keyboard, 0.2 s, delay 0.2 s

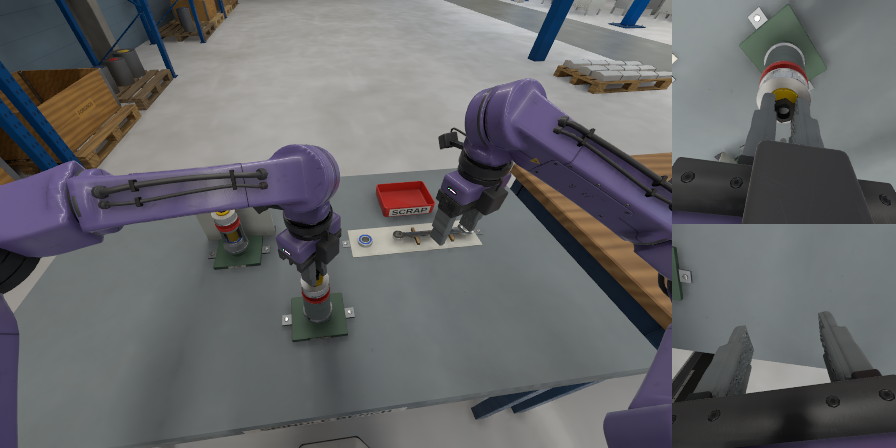R 215 361 337, 0 100 0, 89 0 46, 62. L -39 409 275, 0 100 0, -63 0 -78, 18. Base. Head -7 46. Camera 588, 0 72 70, 100 0 0

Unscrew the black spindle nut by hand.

L> q24 x18
